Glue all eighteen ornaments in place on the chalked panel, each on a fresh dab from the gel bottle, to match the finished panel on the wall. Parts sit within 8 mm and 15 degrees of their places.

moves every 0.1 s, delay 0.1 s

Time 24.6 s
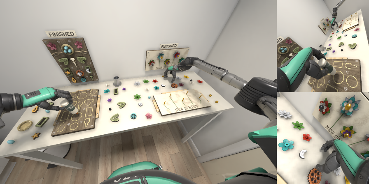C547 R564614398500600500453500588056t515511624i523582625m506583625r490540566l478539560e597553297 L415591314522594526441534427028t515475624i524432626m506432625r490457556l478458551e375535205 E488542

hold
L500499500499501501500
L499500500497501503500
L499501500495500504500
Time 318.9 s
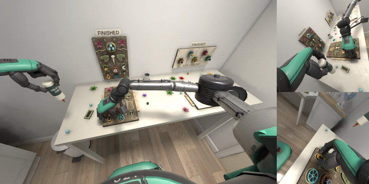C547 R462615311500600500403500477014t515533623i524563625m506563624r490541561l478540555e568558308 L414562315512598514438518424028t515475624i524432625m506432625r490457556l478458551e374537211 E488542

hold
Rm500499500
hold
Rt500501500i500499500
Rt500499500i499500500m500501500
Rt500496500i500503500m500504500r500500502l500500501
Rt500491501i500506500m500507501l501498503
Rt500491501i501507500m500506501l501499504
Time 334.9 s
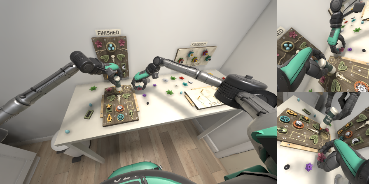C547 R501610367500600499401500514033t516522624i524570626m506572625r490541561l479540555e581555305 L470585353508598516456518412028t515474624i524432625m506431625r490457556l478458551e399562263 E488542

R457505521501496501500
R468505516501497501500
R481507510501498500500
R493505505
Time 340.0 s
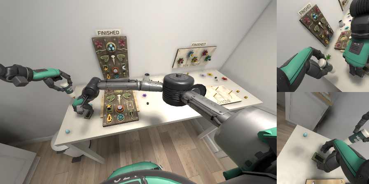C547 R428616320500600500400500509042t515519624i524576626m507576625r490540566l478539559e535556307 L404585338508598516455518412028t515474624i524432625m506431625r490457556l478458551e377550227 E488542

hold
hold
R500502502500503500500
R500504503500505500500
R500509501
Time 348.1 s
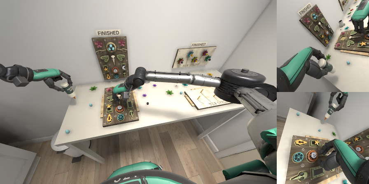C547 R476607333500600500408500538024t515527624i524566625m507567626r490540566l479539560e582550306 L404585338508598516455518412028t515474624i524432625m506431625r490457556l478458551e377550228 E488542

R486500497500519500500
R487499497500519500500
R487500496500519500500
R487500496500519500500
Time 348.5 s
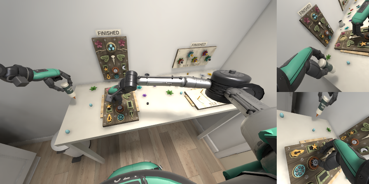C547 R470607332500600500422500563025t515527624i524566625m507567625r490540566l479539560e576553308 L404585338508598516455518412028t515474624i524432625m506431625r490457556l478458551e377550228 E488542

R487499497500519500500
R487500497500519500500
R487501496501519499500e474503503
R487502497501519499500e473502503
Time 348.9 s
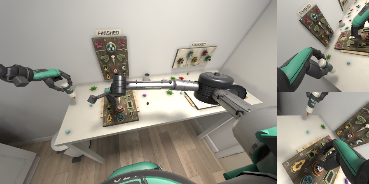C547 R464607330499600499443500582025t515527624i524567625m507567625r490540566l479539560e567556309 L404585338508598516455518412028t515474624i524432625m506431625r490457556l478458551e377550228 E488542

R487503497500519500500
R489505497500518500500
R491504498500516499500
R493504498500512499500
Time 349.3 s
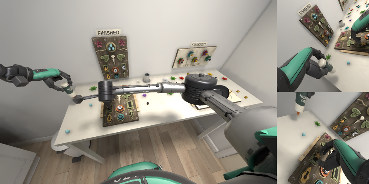C547 R459608329500600500468500595025t515527624i524567625m507567625r490540566l479539560e555558309 L404585338508598516455518412028t515474624i524432625m506431625r490457556l478458551e377550227 E488542

R495503498500508500500
hold
hold
hold
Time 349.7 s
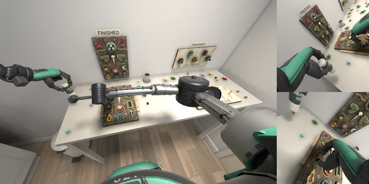C547 R458609329500600500478500598025t515527624i524567625m507567625r490540566l479539560e549559308 L404584338508598516455518412028t515474624i524432625m506431625r490457556l478458551e377550227 E488542

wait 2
R500502503500499500500
R499504506500497500500
R499507504
R500509501
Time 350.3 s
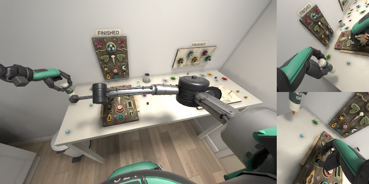C547 R457610330500600500476500597025t515527624i524567625m507567625r490540566l479539560e550560308 L404585338508598516455518412028t515474624i524432625m506431625r490457556l478458551e377550228 E488542

R500508500
R500505500
R500503499
hold
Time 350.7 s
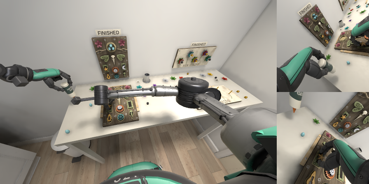C547 R457614330500600500475500597025t515527624i524567625m507567625r490540566l479539560e550561308 L404585338508598516455518412028t515474624i524432625m506431625r490457556l478458551e377550227 E488542

hold
Rt500502500i500498500m500498500
Rt500504500i500496500m500495500
Ri500496500
Rt500504500i500496500m500495500
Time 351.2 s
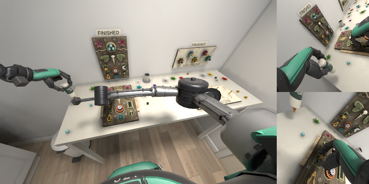C547 R457614330500600500475500597020t515529624i524564625m507565625r490540566l479539560e550561308 L404585338508598516455518412028t515474624i524432625m506431625r490457556l478458551e377550227 E488542

Rt500499500i500496500m500494500
Ri500496500
Ri500495500m500493499
Ri499500500m500493499
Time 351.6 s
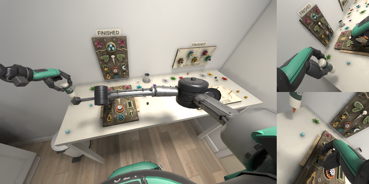C547 R457614330500600500475500597018t515528624i524560626m507563626r490540566l479539560e550561308 L404585338508598516455518412028t515474624i524432625m506431625r490457556l478458551e377550227 E488542

Ri500501500m500493499
Rm499493499
Rm499492499
Rm500492499
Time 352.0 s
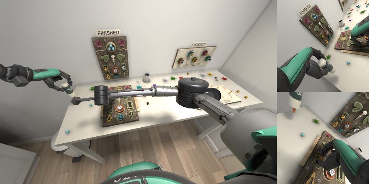C547 R457613330500600500475500597017t515527624i524560626m506560627r490540566l479539560e550561308 L404585338508598516455518412028t515474624i524432625m506431625r490457556l478458551e377550227 E488542

Rm500492498
Rt501505499i500497499m500495497l500500499
Rt500506499r500500498l500500498
Rr500500497l501500497
Rr500500497
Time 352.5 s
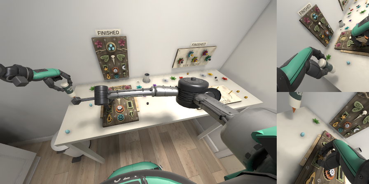C547 R457614330500600500475500597015t515528624i524558625m507559626r490540565l478539558e550561308 L404585338508598516455518412028t515474624i524432625m506431625r490457556l478458551e377550227 E488542

Ri499498500r500500497l501501498
Rr500501498
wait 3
R500500498
hold
R499499499
hold
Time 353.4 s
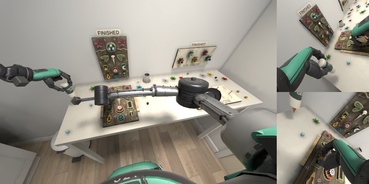C547 R457613330500600500475500597015t515529624i524558625m507559626r490541561l479540556e550561308 L404585338508598516455518412028t515474624i524432625m506431625r490457556l478458551e377550227 E488542

R500498500
hold
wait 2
R500500499
hold
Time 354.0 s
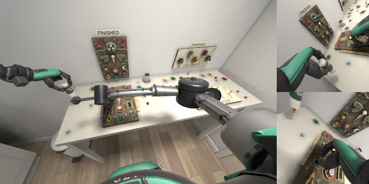C547 R457613330500600500475500597013t515529624i523557625m507557626r490541561l479540556e550561308 L404584338508598516455518412028t515474624i524432625m506431625r490457556l478458551e377550227 E488542

hold
R500500500
R500499500
R500498500
R500497500
R500497500t500503500m500496499r500500499l500500499
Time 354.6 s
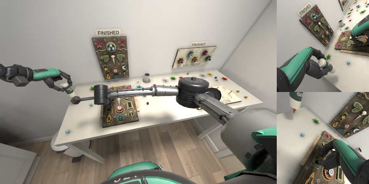C547 R457612330500600500475500597009t515532624i523557625m506555625r490541561l479540556e550561308 L404585338508598516455518412028t515474624i524432625m506431625r490457556l478458551e377550227 E488542

R500497500
hold
R500500499t500503499i500498499m500497499
Ri500498500m500498500
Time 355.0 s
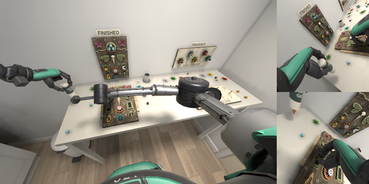C547 R457612330500600500475500597005t515534624i523556625m507552624r490541561l479540555e550560308 L404584338508598516455518412028t515474624i524432625m506431625r490457556l478458551e377550228 E488542

hold
Ri500499500
hold
Rm499498500
Rm500499499
Rt500498501i500504501m500504500r500500502l500500501
Rt500494502i501509501m500511501l500500503
Rt500492501i501510500m500512500r500500502
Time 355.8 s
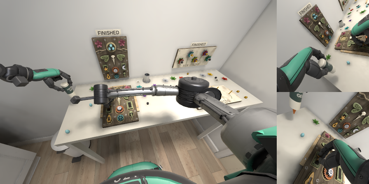C547 R457612330500600500475500597008t515533624i523558625m506555625r490541562l479540556e550561308 L404585338508598516455518412028t515474624i524432625m506431625r490457556l478458551e377550227 E488542

Ri500507500m500512501r500500502
Rt500497500i500504500m500506500r500500502l500500502
Rr500500502 Lt500491497i498505499
Rr500500502
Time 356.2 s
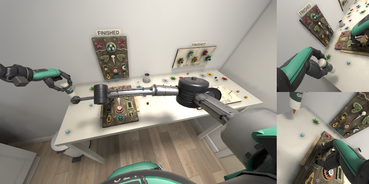C547 R457612330500600500475500597023t515528624i524566625m506566625r490541565l478540559e550561308 L404584338508598516455518412028t515474624i524432625m506431625r490457556l478458551e377550227 E488542

Rl501499501
hold
hold
R500496500
R500491500
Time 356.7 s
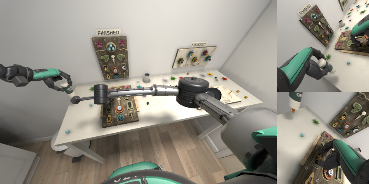C547 R457612330500600500475500597023t515528624i524566625m506566625r490540566l479539560e550561308 L404584338508598516455518412028t515474624i523432625m506431625r490457556l478458551e377550227 E488542

R500489498500501500500
R499490496t500499500i500501500
R499497496500502500500
R499505498
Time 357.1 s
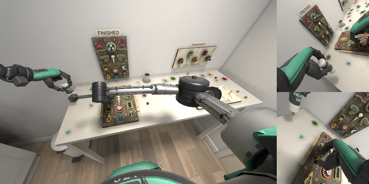C547 R457608329500600500476500597023t515527624i524566625m506566625r490540566l479539560e549559308 L404584338508598516455518412028t515474624i523432625m506431625r490457556l478458551e377550227 E488542

hold
hold
hold
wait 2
R501502499500501500500
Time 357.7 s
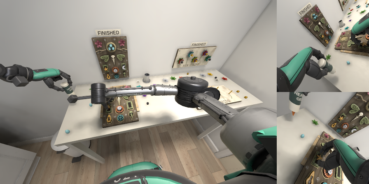C547 R457610329500600500478500597025t515527624i524567625m506566625r490540566l479539560e549560308 L404584338508598516455518412028t515474624i523432625m506431625r490457556l478458551e377550227 E488542

R501505499
R501507499
R500509500
R500508500
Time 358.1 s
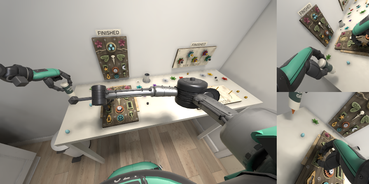C547 R457612329500600500478500598025t515527624i524567625m506566625r490540566l479539560e549561308 L404585338508598516455518412028t515474624i523432625m506431625r490457556l478458551e377550227 E488542

R500505499
R500502500
hold
Rm500501500
Rt500503500i500498500
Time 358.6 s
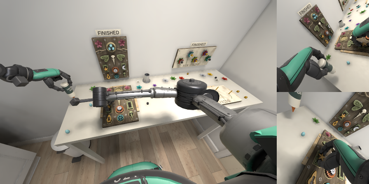C547 R457614329500600500478500598025t515527624i524566625m506566625r490540566l479539560e549562307 L404584338508598516455518412028t515474624i523432625m506431625r490457556l478458551e377550228 E488542

Rt500505500i500496500
Rt500505500
Rt500505500i500495500
Rt500500499i500495500
Ri500495500
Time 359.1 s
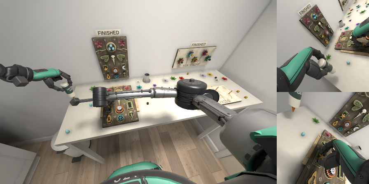C547 R457614329500600500478500598020t515530625i524562625m506567625r490540566l479539560e549562307 L404584338508598516455518412028t515474624i523432625m506431625r490457556l478458551e377550228 E488542

Rt500505499i499499500m500498500r500500499l500500499
Rt501507499i499500499r500500497l500500498
Rl500500497
Rt501505499i500499499r500500497
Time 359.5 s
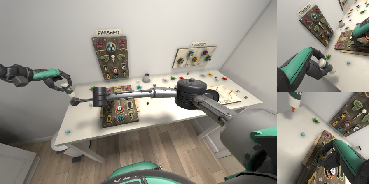C547 R457614329500600500478500598018t515531624i524561626m506566625r490540565l479539559e549562307 L404585338508598516455518412028t515474624i523432625m506431625r490457556l478458551e377550227 E488542

Rl500501498
Rr500501498l500501498
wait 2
R500500500
hold
R500499500
hold
R500498500
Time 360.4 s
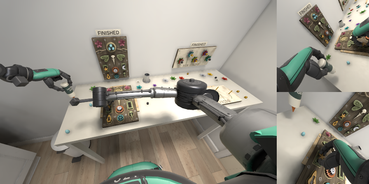C547 R457614329500600500478500598017t515532624i524562625m506567625r490541561l479540555e549562307 L404584338508598516455518412028t515474624i523432625m506431625r490457556l478458551e377550227 E488542

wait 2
Rm500499499
Ri499497499
Lt500492499m500504499
hold
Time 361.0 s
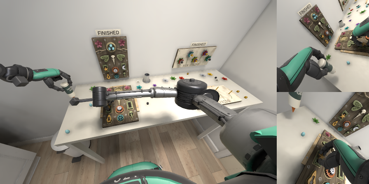C547 R457613329500600500478500598016t515532624i524562625m506566625r490541561l479540555e549562307 L404584338508598516455518412028t515474624i523432625m506431625r490457556l478458551e377550227 E488542

Ri500498500
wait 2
R500499500
hold
R500498500
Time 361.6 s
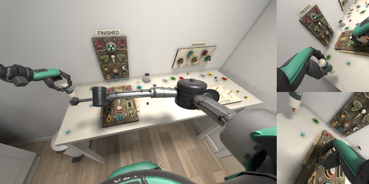C547 R457613329500600500478500598016t515533624i524561625m506566624r490541561l479540555e549562307 L404584338508598516455518412028t514475624i523433625m506432625r490457556l478458551e377550228 E488542

R500497500
R500497500
R500498500t500502500
R500498500
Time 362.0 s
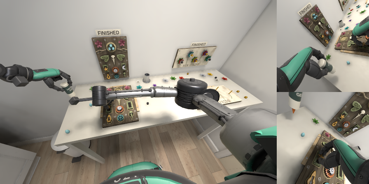C547 R457612329500600500478500598012t515535623i523560625m506565624r490541561l479540555e549562307 L404585338508598516455518412028t514475624i523433625m506432625r490457556l478458551e377550227 E488542

Rt500498501m500500501r500499505l500499504
Rt500502501i500497501m500497501
R501500499m500496501
Rt500504500i500495500m500495500
